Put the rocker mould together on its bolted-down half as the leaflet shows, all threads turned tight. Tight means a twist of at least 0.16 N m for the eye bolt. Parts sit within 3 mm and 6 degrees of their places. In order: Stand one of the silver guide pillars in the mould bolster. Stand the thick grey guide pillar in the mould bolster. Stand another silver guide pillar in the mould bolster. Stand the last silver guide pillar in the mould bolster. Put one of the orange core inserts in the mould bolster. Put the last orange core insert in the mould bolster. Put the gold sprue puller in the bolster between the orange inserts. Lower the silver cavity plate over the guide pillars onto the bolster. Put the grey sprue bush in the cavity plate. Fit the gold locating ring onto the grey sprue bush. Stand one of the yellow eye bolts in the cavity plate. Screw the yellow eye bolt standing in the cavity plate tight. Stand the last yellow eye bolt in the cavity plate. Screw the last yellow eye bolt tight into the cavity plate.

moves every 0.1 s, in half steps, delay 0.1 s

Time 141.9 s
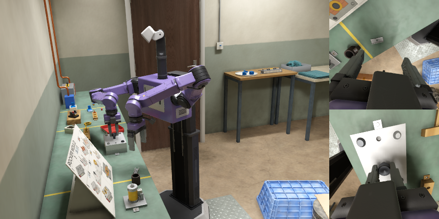C518 R415664659500600499404500473029e381620736 L458652592500600500548500588094e539568601

hold
hold
hold
R502508502
R502518502e506522494
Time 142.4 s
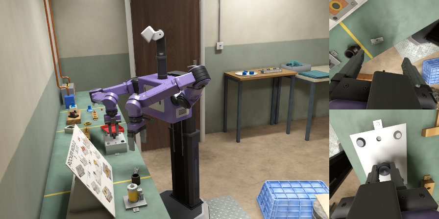C518 R415665659500600499404500473029e381620736 L457652592500600500548500588094e539568601

R502526500e506528496
R504528500500500500513e506528496
Re504520498
R504510502
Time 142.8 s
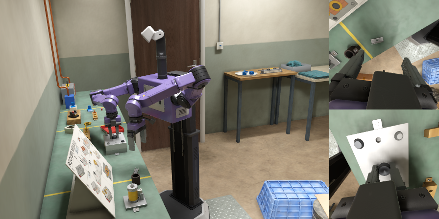C518 R415669659500600499404500473042e381624736 L457652592500600500548500588094e539568601

hold
R502500502
R502486500
R500472504
R492460516500498500500
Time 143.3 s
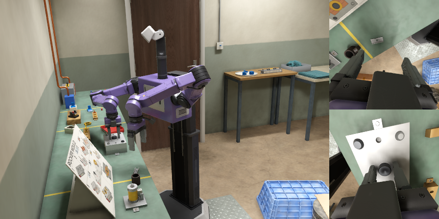C518 R415668659500600499404500473042e381623736 L457652592500600500548500588094e539568601

R480458536500496500500e490478530
R460464566500492500500e486492568
R444476594500488500532e488502598 L504500502
R434488612502486500500e492504620
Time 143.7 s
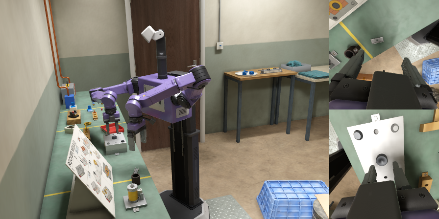C518 R412662664500600499404500471042e379619742 L458652592500600500548500588094e539568601

R428496620502484500500e502504630
R428498620502484500500e512502632
R428500620502484500500e522498632
R428502620502484500500e532492628
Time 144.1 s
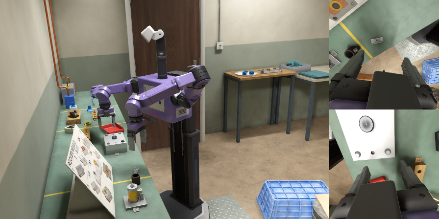C518 R399660685500600499408500462074e380619770 L458652592500600500548500588094e539568601

R428502620502484500500e542490626
R428502622502484500500
R428502622502484502500
R428502622502484502500
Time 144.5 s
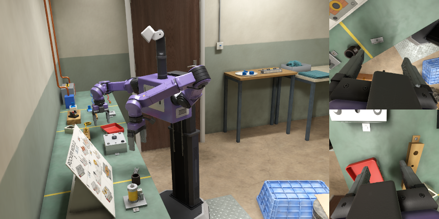C518 R386660705501600499412500453074e389615793 L458652592500600500548500588094e539568601

R428502620500484502500
R428502620500486500500
R428502620500484500500
R428500620502484500500
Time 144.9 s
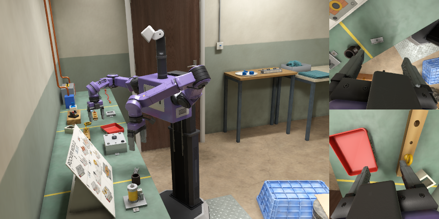C518 R375660722500600499416500446074e399609806 L458652592500600500548500588094e539568601

R428500620502484502500
R430502620502484502500
R430504618500484502500
R430510618500484500500e520492512
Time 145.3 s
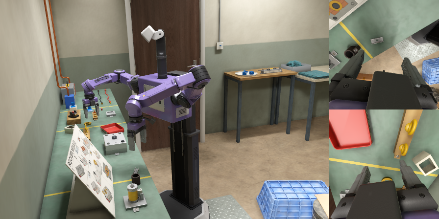C518 R363660742500600500421500439074e411603815 L458652592500600500548500588094e539568601

R432518616500484500500e508496504
R438538604502484500500e500498500
R450556586502486502500
R468560554502490502500
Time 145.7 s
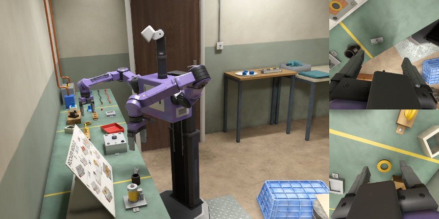C518 R349664763501600499428500431074e416601818 L458652593500600500548500588094e539568601

R486550526
R498532508500496502500
hold
hold
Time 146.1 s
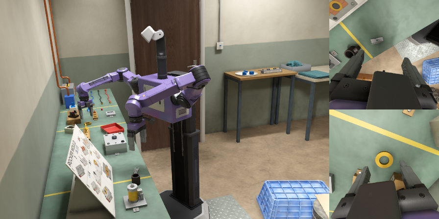C518 R346672768501600500430500428074e416602818 L457652592500600500548500588094e539568601

R504502500
hold
hold
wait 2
R504500498
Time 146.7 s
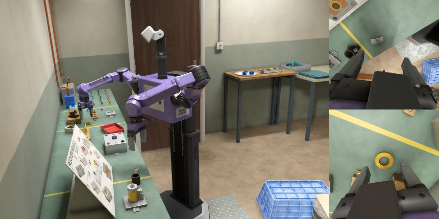C518 R346672768500600500430500428074e416602818 L458652592500600500548500588094e539568601

hold
hold
hold
R502512502
R502526502
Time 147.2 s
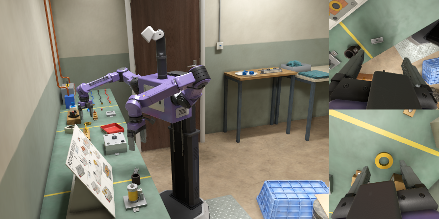C518 R346673768500600500430500428074e416602818 L458652592500600500548500588094e539568601

R502546504
R502558504502500500500
R502556502
R502542500
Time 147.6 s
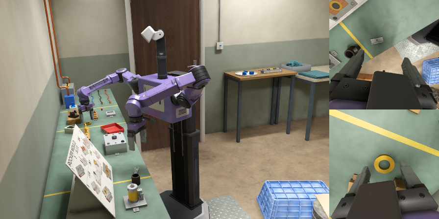C518 R346681769500600500430501428074e414603817 L458652592500600500548500588094e539568601

R502524500
hold
hold
R504502502500500500474
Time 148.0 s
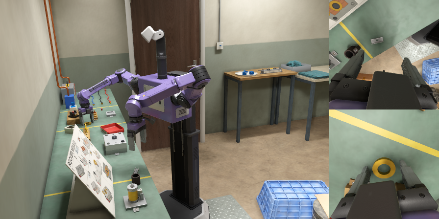C518 R346684769500600500430501428074e413604816 L458652592500600500548500588094e539568601

hold
hold
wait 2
R504500500500500502494
hold
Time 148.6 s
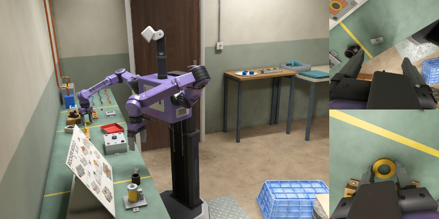C518 R346684769500600500430501428052e413604816 L458652592500600500548500588094e539568601

hold
R502500500
hold
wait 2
R502486500
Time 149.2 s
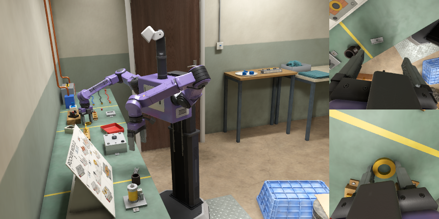C518 R346684769500600500430500428052e414604817 L458652592500600500548500588094e539568601

R504466500
R506432496
R512404488
R524388468
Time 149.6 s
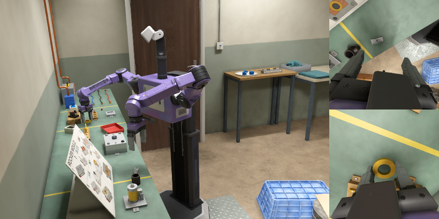C518 R346677768500600500430500428052e415603817 L457652593500600500548500588094e539568601

R538390446
R554410420
R566436402500500498500
R574464388
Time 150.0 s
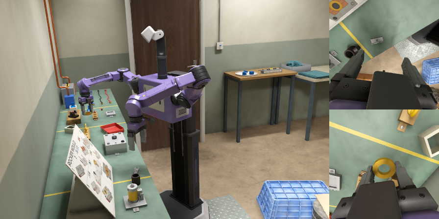C518 R353659757499600501430500428052e415602817 L458652592500600500548500588094e539568601

R578482382
R580494380
R580498380
R580500382
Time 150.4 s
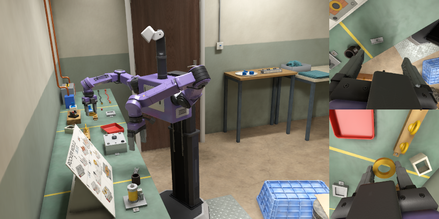C518 R364657739500600501430501428052e410604814 L457652592500600500548500588094e539568601

R578500382
R578500382
R580500382e412556394
R580500382e414554380
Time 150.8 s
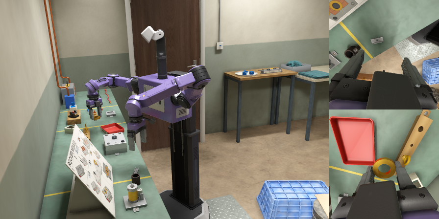C518 R378657717500600501430501428052e394612800 L458652592500600500548500588094e539568601

R580502382e422554370
R578500382
R578500380
R578500380
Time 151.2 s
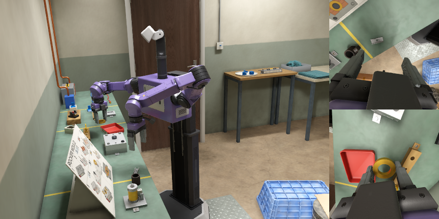C518 R391657697500600501430501428052e383618780 L457652592500600500548500588094e539568601

R580500382e466514348
R580500382e480512346
R580502382e494510344
R576504384e506508352
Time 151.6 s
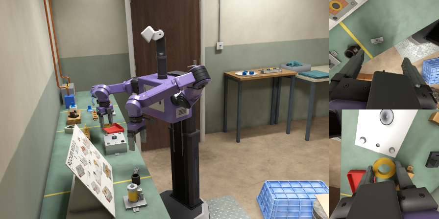C518 R404657677500600501430501428052e378619755 L458652592500600500548500588094e539568601

R572510390e516510364
R558520414e520518396
R540530442e520526428
R520534470
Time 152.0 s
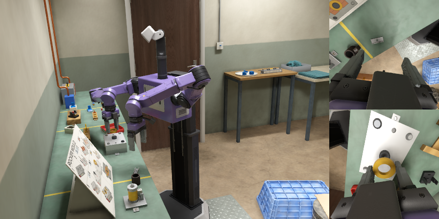C518 R414660661500600501430501428052e381621736 L458652592500600500548500588094e539568601

R508534490
R502524500
hold
hold
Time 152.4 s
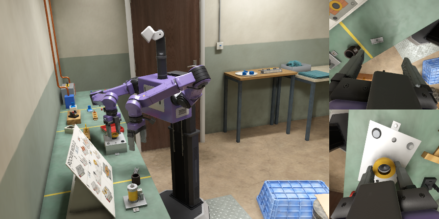C518 R415664659500600500430500428052e381624735 L458652592500600500548500588094e539568601

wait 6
R502500502
hold
hold
hold
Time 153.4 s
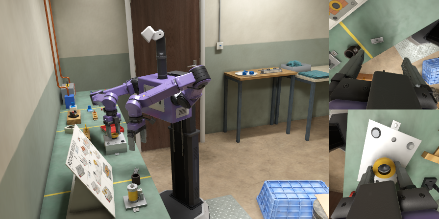C518 R415664659500600500430500428052e381624735 L458652592500600500548500588094e539568601

R502502502
R502506502
R502508502
R502508502
R502508502
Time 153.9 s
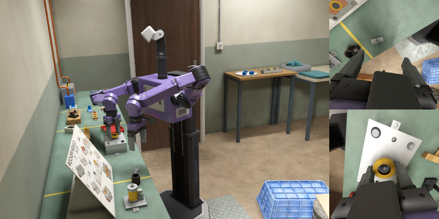C518 R415665659500600500430500428052e381625736 L458652592500600500548500588094e539568601

hold
hold
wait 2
R502506500
R502510500
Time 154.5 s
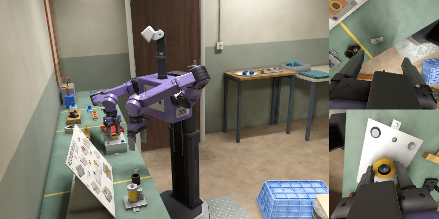C518 R415666659500600500430500428052e382625736 L458652592500600500548500588094e539568601

R502516502
R502516502500500500514
R502512502
hold
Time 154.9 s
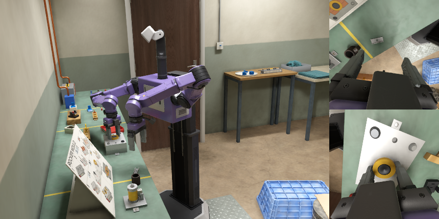C518 R415668659500600500430500428066e382627736 L458652592500600500548500588094e539568601

hold
R504500502
R504486502e502502494
R500472504e500490494
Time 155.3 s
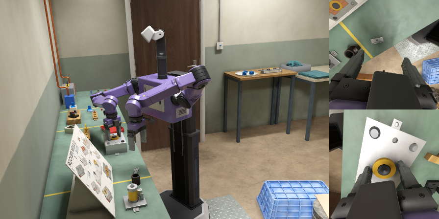C518 R415668660500600500430501429066e382627736 L458652592500600500548500588094e539568601

R482460518500506500500e492480514
R462458540500510500462e486474540
R436466566500518500500e482478576
R416476584500522500500e486486596
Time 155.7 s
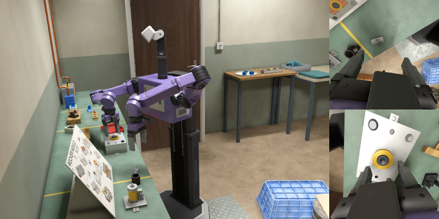C518 R409662665500600500427500432033e380622743 L458652592500600500548500588094e539568601

R404488596500526500500e492492614
R400494600502526500500e500496614
R398498600502526502500e508496610
R398500600502526502500e516498604
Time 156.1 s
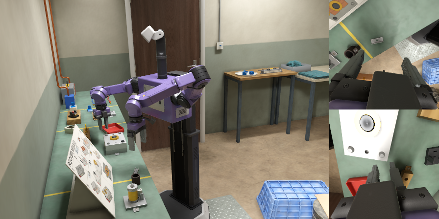C518 R393660681501600500417500444028e379621763 L458652592500600500548500588094e539568601

R398502600502526502500
R398502602502526500500
R398502602500526500500
R400502600500526502500e528490572
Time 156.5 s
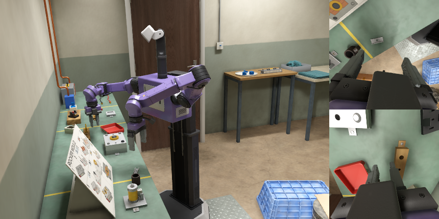C518 R375660697501600500410501457028e384618782 L458652592500600500548500588094e539567601

R408504594500526502500e524492552
R420508582502522502500e520498540
R444512558502516502500
R468520534500510500500
